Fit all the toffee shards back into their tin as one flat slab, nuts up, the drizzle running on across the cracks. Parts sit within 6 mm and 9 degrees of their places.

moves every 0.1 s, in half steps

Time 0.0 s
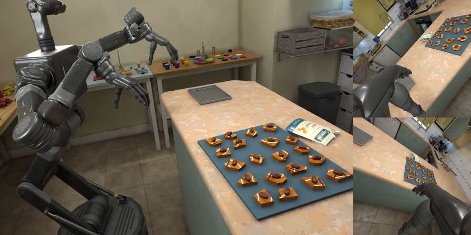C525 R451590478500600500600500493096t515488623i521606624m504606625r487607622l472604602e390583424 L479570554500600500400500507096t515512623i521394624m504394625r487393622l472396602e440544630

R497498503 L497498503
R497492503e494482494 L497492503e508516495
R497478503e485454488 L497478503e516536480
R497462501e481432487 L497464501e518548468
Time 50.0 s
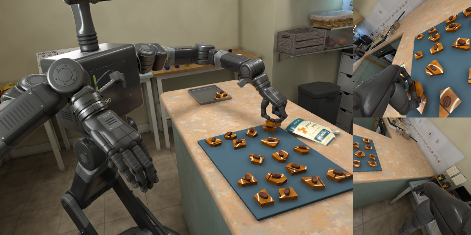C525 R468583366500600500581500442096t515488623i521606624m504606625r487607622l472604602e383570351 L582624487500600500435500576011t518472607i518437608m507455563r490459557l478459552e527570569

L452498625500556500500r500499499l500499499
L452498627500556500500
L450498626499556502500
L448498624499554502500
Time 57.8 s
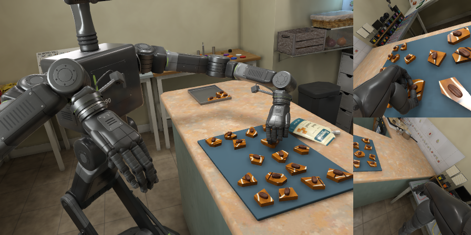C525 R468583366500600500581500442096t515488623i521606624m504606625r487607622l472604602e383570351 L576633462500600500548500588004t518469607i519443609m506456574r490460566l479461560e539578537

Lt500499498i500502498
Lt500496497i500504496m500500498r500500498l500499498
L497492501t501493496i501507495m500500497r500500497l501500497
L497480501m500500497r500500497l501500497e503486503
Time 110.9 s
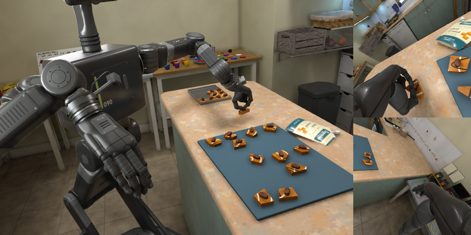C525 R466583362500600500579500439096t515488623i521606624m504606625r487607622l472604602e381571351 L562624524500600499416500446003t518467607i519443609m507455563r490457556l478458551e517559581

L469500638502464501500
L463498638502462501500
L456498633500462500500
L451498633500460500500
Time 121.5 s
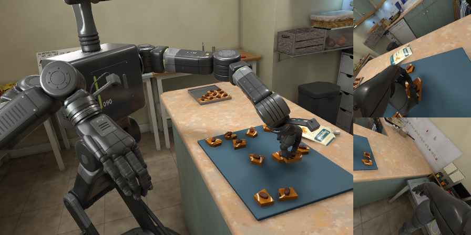C525 R466583361500600500579500439096t515488623i521606624m504606625r487607622l472604602e381570351 L578626431501600500426501433003t518467607i519443608m507455563r490458556l478459551e542563490

L477488639499534502500r499499499e540476666
L476494647501536503500
L475496651501538503500
L475498651502538501500
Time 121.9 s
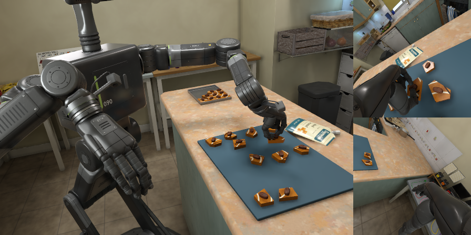C525 R466583362500600500579500439096t515488623i521606624m504606625r487607622l472604602e381570351 L574624458500600500412500452003t518467607i519443609m507455563r490457556l478458551e547560523

L475500651500538500500
L476498649499538502500
L475498651499538502500
L475498651500538500500
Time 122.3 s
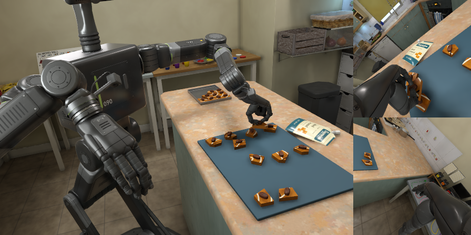C525 R466583362500600500579500439096t515488623i521606624m504606625r487607622l472604602e381570351 L569624487500600500403500476003t518467607i519443609m507455563r490457556l478458551e537559558

L475500651500538500500
L475500651500538500500
L475498651502538501500e334500633
L476498649502538501500e324502610
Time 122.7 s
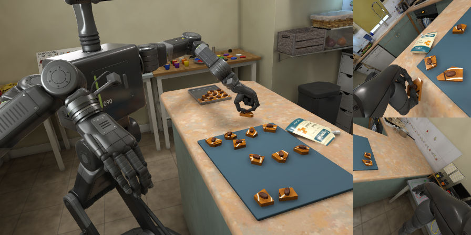C525 R466583362500600500579500439096t515488623i521606624m504606625r487607622l472604602e381570351 L565624515500600500400500501003t518467607i519443609m507455563r490457556l478458551e510558587

L476498649500538500500e321500582
L476500649499538502500
L480500631500534500500
L485498605500528500500
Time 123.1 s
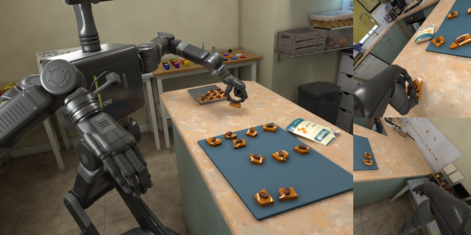C525 R466583362500600500579500439096t515488623i521606624m504606625r487607622l472604602e381570351 L560625543499600500403499525003t518467607i519443609m507455563r490457556l478458551e479556599

L490498579501522498500
L492498574500520500500e456476503
L491498571500518500500e459488502
L488498572500520500500e463500502
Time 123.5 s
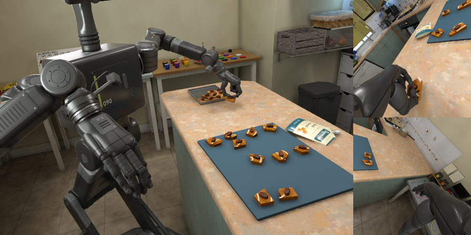C525 R466583362500600500579500439096t515488623i521606624m504606625r487607622l472604602e381570351 L558624559500600499408500538003t518467607i519443609m507455563r490457556l478458551e469551600

L487500572502520501500e461514503
L488498572502520501500
L487500589502524501500
L484498613500532500500
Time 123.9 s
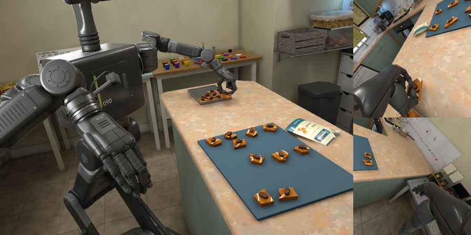C525 R466583362500600500579500439096t515488623i521606624m504606625r487607622l472604602e381570351 L555624574500600500413500550003t518467607i519443609m507455563r490457556l478458551e463555600

L479498639500538500500
L477498645500540500500
L477500645500540500500
L480502642502538501500
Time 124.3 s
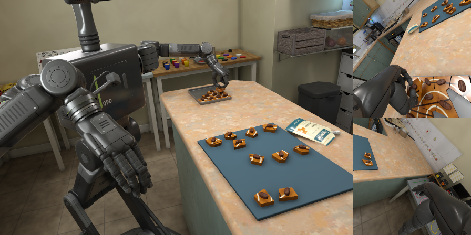C525 R466583363500600500579500439096t515488623i521606624m504606625r487607622l472604602e381570351 L550625601500600499428501570003t518467607i519443609m507455563r490457556l478458551e463565600

L482504630503534499500
L484510613502530501500
L486516584502524501500
L493518553504516501500
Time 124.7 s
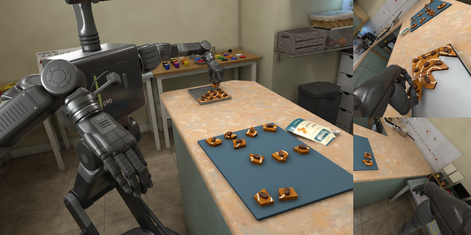C525 R466583363500600500579500439096t515488623i521606624m504606625r487607622l472604602e381570351 L547627623501600498444502583003t518467607i519443609m507455563r490457556l478458551e478568599

L497516525504508501500
hold
hold
hold
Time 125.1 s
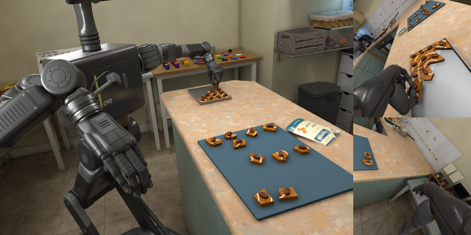C525 R466583362500600500579500439096t515488623i521606624m504606625r487607622l472604602e381570351 L547629627500600499447501585003t518467607i519443609m507455563r490457556l478458551e483569598

hold
hold
hold
hold
L501496492
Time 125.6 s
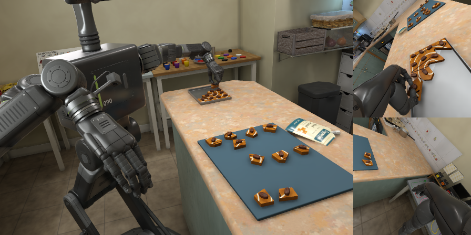C525 R466583362500600500579500439096t515488623i521606624m504606625r487607622l472604602e381570351 L547629627500600500447500585003t518467607i519443609m507455563r490457556l478458551e483569598

hold
hold
hold
L503504497500494500500
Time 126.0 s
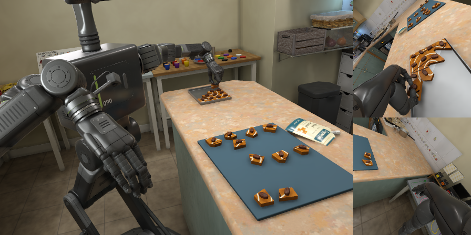C525 R466583362500600500579500439096t515488623i521606624m504606625r487607622l472604602e381570351 L547629626500600500446500584003t518467607i519443609m507455563r490457556l478458551e482569598

L503512497501490498500
L501518498501490498500t501494497i502510494
L501518498
L505516493
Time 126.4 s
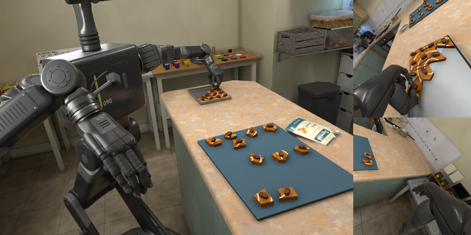C525 R466583362500600500579500439096t515488623i521606624m504606625r487607622l472604602e381570351 L547633626501600500442501582003t518467607i521443609m507455563r490457556l478458551e481571598

L506512489
L505508491
L502504494
hold
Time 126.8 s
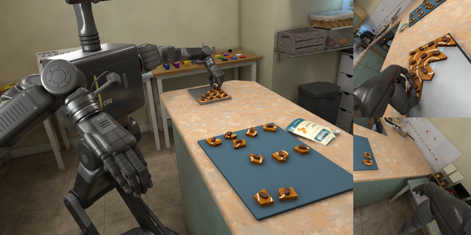C525 R466583362500600500579500439096t515488623i521606624m504606625r487607622l472604602e381570351 L548635625501600500442501582003t518467607i521443609m507455563r490457556l478458551e481572597

hold
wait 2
L499500496t500497499i499505497
Lt500500501i500501500
Lt500501500i500499500
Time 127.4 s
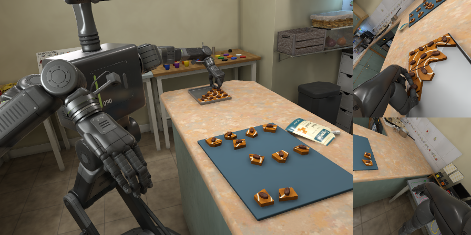C525 R466583362500600500579500439096t515488623i521606624m504606625r487607622l472604602e381570351 L548635625501600500442501582003t518467607i520443609m507455563r490457556l478458551e481572597

L501498498t500502500i500498500
L501496498t500503500i500497500
L501492498t501503500i501497500
L501480498t500508499i500490499m500501504r500500503l500501503
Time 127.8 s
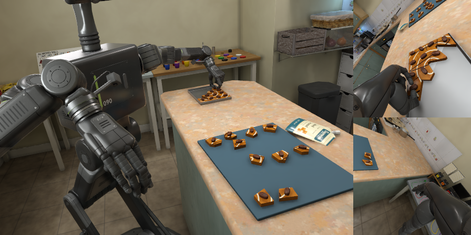C525 R466583363500600500579500439096t515488623i521606624m504606625r487607622l472604602e381570351 L548634625501600500442501582008t518470607i520440609m507455563r490457556l478458551e481572598

L501468492t499508500i498490499m500501506r500501504
L504460472502496501500t499504500m500500506r500502507l501502506
L507460445502492501500i497497500m500500506l501501503
L513468405500486500500m500500505r500499503l500500503
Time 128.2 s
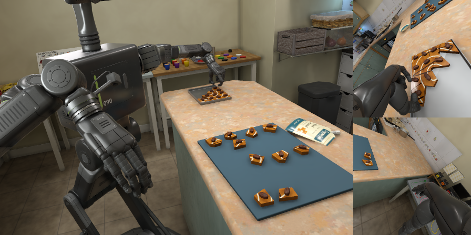C525 R466583363500600500579500439096t515488623i521606624m504606625r487607622l472604602e381570351 L549628621500600501440500580019t517477607i518430608m507456570r490459563l478460556e475569599

L517478376500482500500m500501504r500500502l500500502
L520488358498480499500r500500502
L523492351498480499500r500501502e458474504
Re500498500 L523496351498478499500l501500501e478468503
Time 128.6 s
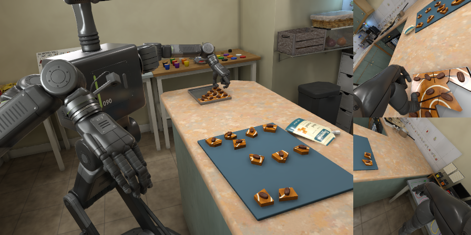C525 R466583362500600500579500439096t515488623i521606624m504606625r487607622l472604602e381570351 L552626597500600501431500572018t517476607i517430608m507457574r490459565l478460558e464566600

L521498350500478500500
L520496352498478499500
L517500353498480499500l500501501
L516498351498478499500e550450497
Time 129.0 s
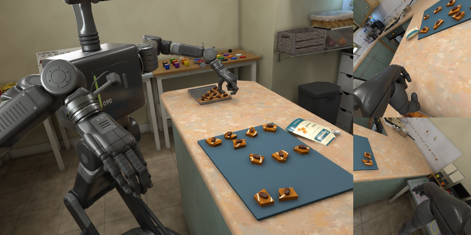C525 R466583362500600500579500439096t515488623i521606624m504606625r487607622l472604602e381570351 L556626569500600501421500562018t517476607i517430608m507457574r490460566l479461559e466557600

L516498351500478500500e569454493
L516498351497478501500e581478489
L516498352498478499500e588506485
L513498354498478499500e597530478
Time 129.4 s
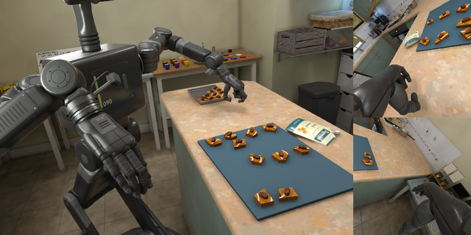C525 R466583362500600500579500439096t515488623i521606624m504606625r487607622l472604602e381570351 L559626541500600500414499550018t517476607i517430608m507457574r490460566l478461560e481552599

L513496354498478499500e609536470
L513496354500476500500
L513498354500476500500
L513500354501476498500
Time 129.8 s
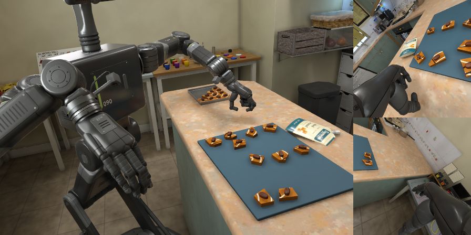C525 R466583362500600500579500439096t515488623i521606624m504606625r487607622l472604602e381570351 L561625513500600500407500537018t517476607i517430608m507457574r490460566l478461560e504558591

L512504357500478500500
L507510375500482500500
L505516398498484499500
L502522435
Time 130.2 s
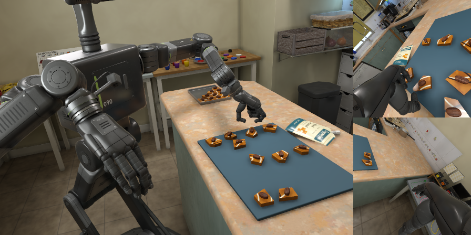C525 R466583362500600500579500439096t515488623i521606624m504606625r487607622l472604602e381570351 L563627489500600500403500525018t517476607i517430608m507457574r490460566l478461560e527560571

L501522468500494500500
L499514491
L499504497
hold
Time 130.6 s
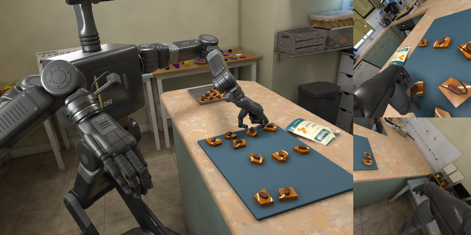C525 R466583362500600500579500439096t515488623i521606624m504606625r487607622l472604602e381570351 L563630484500600500403500523018t517476607i517430608m507457574r490460566l478461560e531561566

hold
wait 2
L499500502
L499500504
hold
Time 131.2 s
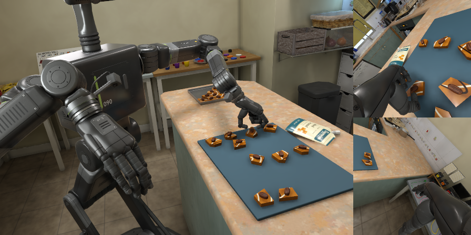C525 R466583362500600500579500439096t515488623i521606624m504606625r487607622l472604602e381570351 L563631485500600500403500523018t517476607i517430608m507457574r490460566l478461560e531561567

hold
hold
L500508500t500497500i500503500
L501516503t500495500i500505500
L501516503i500505500
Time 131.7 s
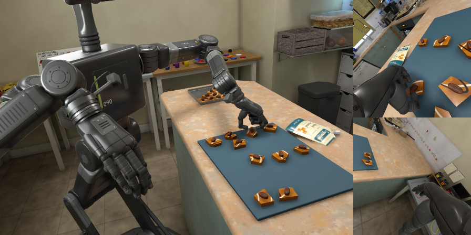C525 R466583362500600500579500439096t515488623i521606624m504606625r487607622l472604602e381570351 L563632485500600500403500523014t517474607i517432608m507457574r490460566l478461560e531562567

L502508501i501505500
Li501505500
Lt500498500i500505500
Lt500497500i500505500
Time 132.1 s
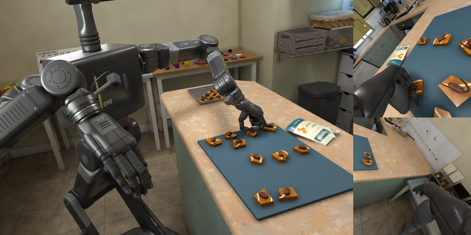C525 R466583362500600500579500439096t515488623i521606624m504606625r487607622l472604602e381570351 L564633485500600500403500523008t517471607i518439608m507457574r490460566l478461560e531562566

Lt500496500i500505500
Li501505500
hold
Lt501499498i501503498l501499499
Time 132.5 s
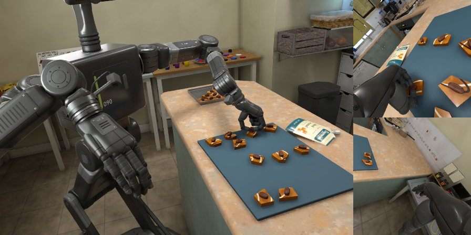C525 R466583362500600500579500439096t515488623i521606624m504606625r487607622l472604602e381570351 L564633485500600500403500523003t517468607i519443609m507457574r490460566l478461560e531562566

L498492499t501495496i501505496m500500497r500500497l501499498
L498480499t501493495i501507495l501500497
L500464517498508499500t500493497m500500497r500500497l501500497
L503456546500522500500t500493497i502509496m500500497r500500497
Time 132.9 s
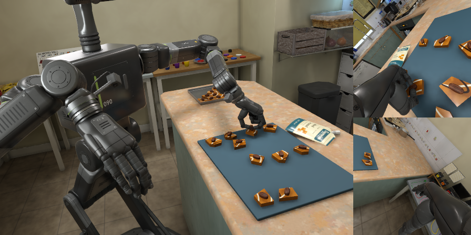C525 R466583362500600500579500439096t515488623i521606624m504606625r487607622l472604602e381570351 L564630485500600500403500524002t518467606i518442608m507457571r490460563l479461557e530561568

L506458583500536500500m500500497l501500498
L506470613500550500500m500500497r500500497l500500498
L504484617498550499500
L502492599498544499500m500500497r500499497l500500498
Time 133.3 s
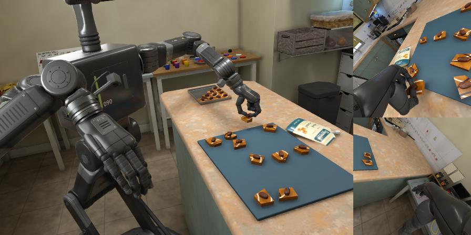C525 R466583362500600500579500439096t515488623i521606624m504606625r487607622l472604602e381570351 L565625504500600500413500550002t518467607i520443609m507457567r490460560l479461554e511558586

L502496577500536500500
L501498568502534501500m500500497r500499498l500499498
L500498564501532498500
L497498567501532498500
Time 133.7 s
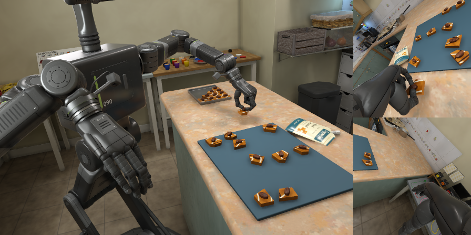C525 R466583362500600500579500439096t515488623i521606624m504606625r487607622l472604602e381570351 L565624518500600500427500568002t518467607i520443609m507457564r490459557l478460552e499555593

L492500567500532500500i500509494m500499499r500499499l500499499e455498520
L491498567502534501500e460506515
L489498564500534500500
L487500564500534500500
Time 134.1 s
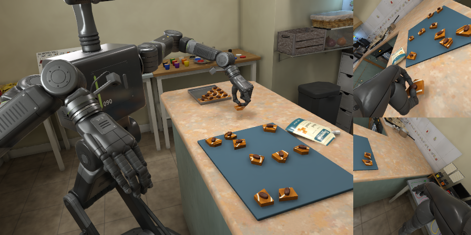C525 R466583362500600500579500439096t515488623i521606624m504606625r487607622l472604602e381570351 L563624532501600500443501582003t518467607i518443609m507456563r490458556l478459551e491555596

L486500563500534500500
L484498560502534501500
L475498574502538501500
L463500595502550501500
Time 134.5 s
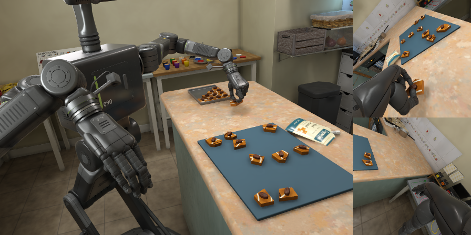C525 R466583362500600500579500439096t515488623i521606624m504606625r487607622l472604602e381570351 L560624545500600500463500593003t518467607i518443609m507456563r490458556l478459551e485558598

L448500613500560500500
L439498616500566500500e468518507
L429498613500564500500
L422498608502564501500
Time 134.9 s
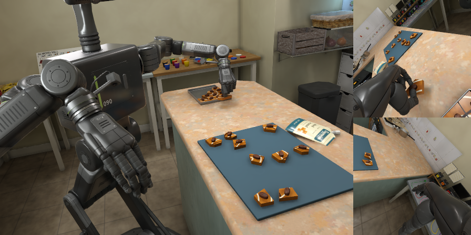C525 R466583363500600500579500439096t515488623i521606624m504606625r487607622l472604602e381570351 L549624566501600499502501600003t518467607i518443609m507456563r490458556l478459551e478561599

L414500607502564501500
L409502603504564501500
L413506594504560501500
L423512578504552501500
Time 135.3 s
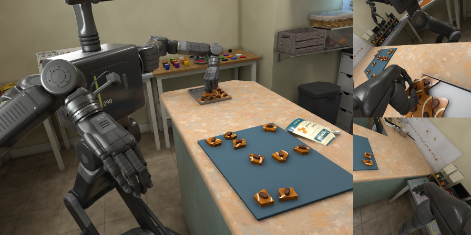C525 R466583363500600500579500439096t515488623i521606624m504606625r487607622l472604602e381570351 L532625586501600499542500591003t518467607i518443609m507456563r490458556l478459551e472559600

L440516559501540503500
L463520538501524503500
L483516517502512501500
L494508504
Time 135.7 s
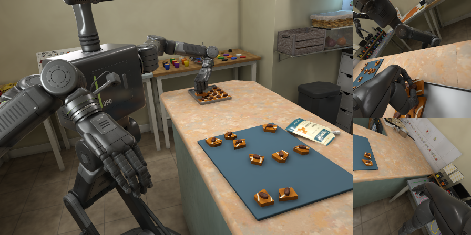C525 R466583362500600500579500439096t515488623i521606624m504606625r487607622l472604602e381570351 L523629595500600499558501581003t518467607i518443609m507456563r490458556l478459551e470559600

L499502497502502501500
hold
hold
L501496498
hold
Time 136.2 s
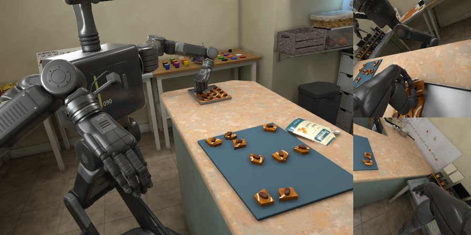C525 R466583362500600500579500439096t515488623i521606624m504606625r487607622l472604602e381570351 L523629595500600499559500581003t518467607i518443609m507456563r490458556l478459551e470559600

L503500497502504501500
L504506495502512501500
L504514495502516501500
L503518497
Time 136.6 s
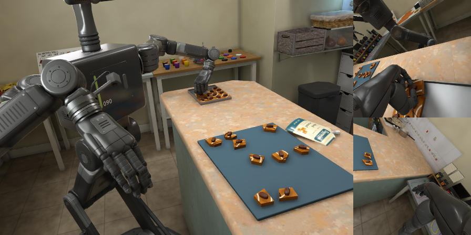C525 R466583362500600500579500439096t515488623i521606624m504606625r487607622l472604602e381570351 L523631595500600500565500576003t518467607i518443609m507456563r490458556l478459551e472559600

L503518497
L504514495
L505510493
L502506494
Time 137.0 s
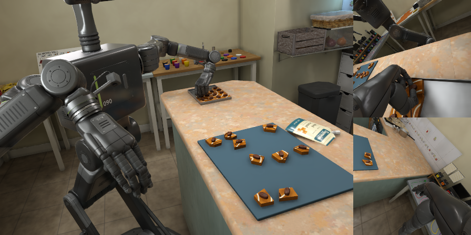C525 R466583362500600500579500439096t515488623i521606624m504606625r487607622l472604602e381570351 L524634594500600500565500576003t518467607i518443609m507456563r490458556l478459551e473560600

L501502496
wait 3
L501500496
L502500494
Lt499494497i502510494m500499500r499499499l500499500
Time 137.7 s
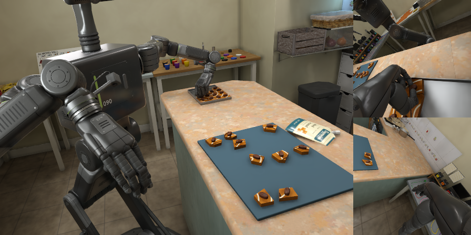C525 R466583362500600500579500439096t515488623i521606624m504606625r487607622l472604602e381570351 L524635594500600500565500576003t518467607i518443609m507456563r490458556l478459551e474560600

hold
hold
Lt499497498i501505497
L501500496t500499500i500501500m500501500r501501500l500501500
